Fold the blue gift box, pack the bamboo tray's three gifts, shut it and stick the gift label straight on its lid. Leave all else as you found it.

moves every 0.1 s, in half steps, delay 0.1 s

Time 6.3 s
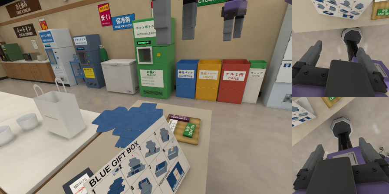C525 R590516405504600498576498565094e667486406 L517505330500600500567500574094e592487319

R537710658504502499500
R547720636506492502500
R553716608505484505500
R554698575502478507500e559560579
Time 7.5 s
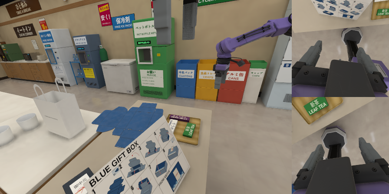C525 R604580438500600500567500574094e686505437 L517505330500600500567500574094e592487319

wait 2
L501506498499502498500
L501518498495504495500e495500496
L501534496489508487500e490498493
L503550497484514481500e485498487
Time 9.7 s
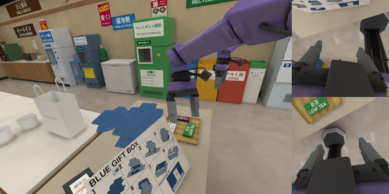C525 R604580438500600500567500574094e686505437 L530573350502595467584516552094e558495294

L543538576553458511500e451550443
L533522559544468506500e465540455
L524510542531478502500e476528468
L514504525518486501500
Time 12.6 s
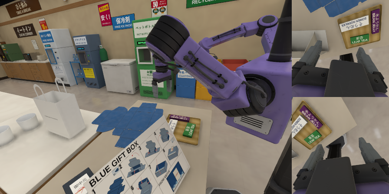C525 R591580488500600500577500564094e676505470 L514580424500600500577500563094e513505343

L499500496500498500500 B550503573
B547503571
L500500500 B543503564
B536502554
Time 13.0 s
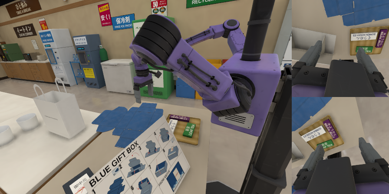C525 R551580492500600500562500579094e637505494 L490580413500600500561500579094e506505334

B529502542
R507496496 L507496498 B520501529
R509498498 B510501514
R510498503 L507496504
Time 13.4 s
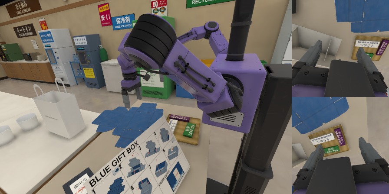C525 R529580490501600500552500585094e611505503 L477581405500600500552500586094e503505328

hold
hold
L500500500500502500500
hold
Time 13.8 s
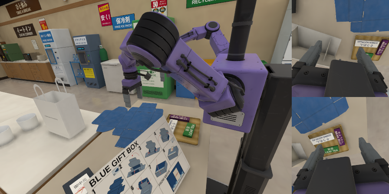C525 R531580491500600500552500585094e611505504 L479580405500600500552500586094e503505328

R496502499
L500500500
hold
hold
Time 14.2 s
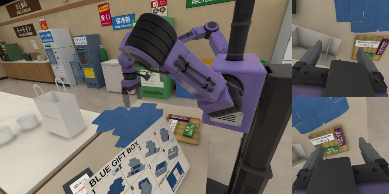C525 R530580491500600500552500585094e610505504 L478580406500600500553500585094e503505328

hold
hold
R492516514501498502460 L494516498500498500460 B500500500
R485534533503496505460 L488534497500496500460
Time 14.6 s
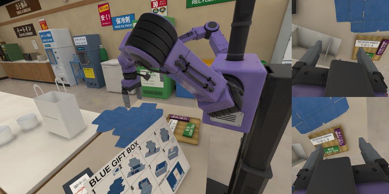C525 R530580491500600500552500585094e610505504 L478580405500600500553500585094e503505328

R474558555504494509460 L481558495500494500460
R466576571505492512460 L472576494500492500460
R457592588506490514460e479558538 L465594492500490500460e468536512
R454604597506488514484 L459608491500488500484e463544515
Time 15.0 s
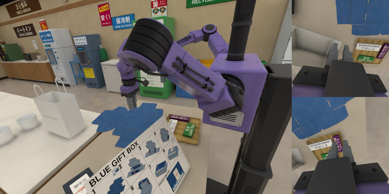C525 R526589499496600502549501587003e609509507 L475589405500600500550500587003e500507329

R450610604508488517500 L458618488500488500500e460550518
R449614608508488517500 L456624488500486500500e463550523
R449616608507488519500 L456626488502486501500e463554527
R451616611509488519500 L456626488502486501500e463558529
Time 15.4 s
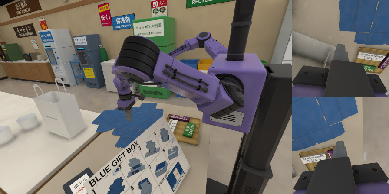C525 R518606515487599505544501590000e604519513 L468608403501600499543500590000e494514332

R449616608509488519500 L456626488501486502500e465562530
R449614610509488519500 L454626487499486502500
R449616608509488519500 L454628485499486502500
R449614608509486519500 L454626487500488500500
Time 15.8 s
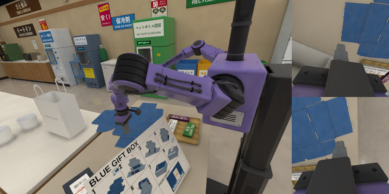C525 R510625532478597507537502593000e598533516 L461628401500600500536500593000e489524337

R450614606510488517500 L460622489502488501500e474578532
R452612599508488517500 L467614493502490501500e479576531
R464610577506492514500 L478602496e483572531
R475604551505494512500 L486588498501496502500e490556528
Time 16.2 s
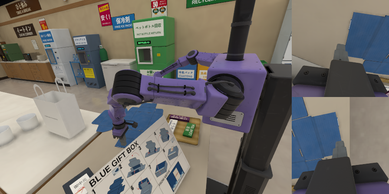C525 R502643549469595509531501595000e589549516 L454647400501600500530500595000e484536343

R486590527 L494570500e494546523
R494570513 L500552500e495536517
R497542503 L502532501
hold
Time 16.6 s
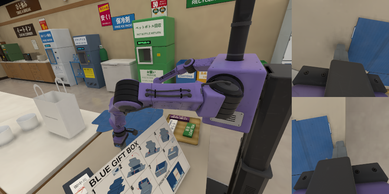C525 R500657554465593510529501596000e583564511 L453659400500600500529500596000e483544347

hold
hold
hold
R494504492 L502504509
R490502483 L502504517
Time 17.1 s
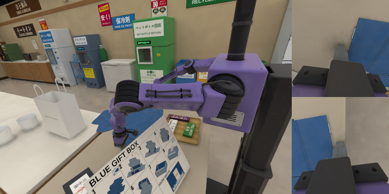C525 R500658554465593510529500596000e582566510 L453659400500600500529500596000e483545348

R488502476 L504502524
R488500476 L505502528
hold
R496498493 L502500515
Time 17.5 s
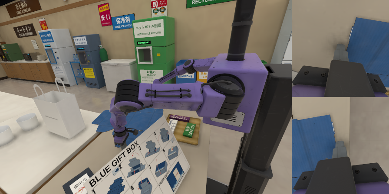C525 R499658551465593511529500596000e582565510 L454659401500600500529500596000e483545350

R499496498 L502498509
R499494498500500500500 L500494506
R499490498 L500490506
R497486495 L502484507
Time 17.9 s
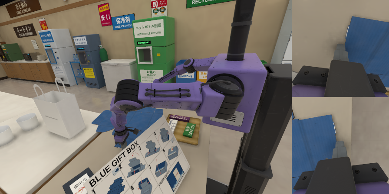C525 R498657550465593511529500596000e582564511 L454659403500600499529501596000e483545351

R498478493 L502478507
R498472491 L504470509
R496464486 L504462514
R493458481 L505454518
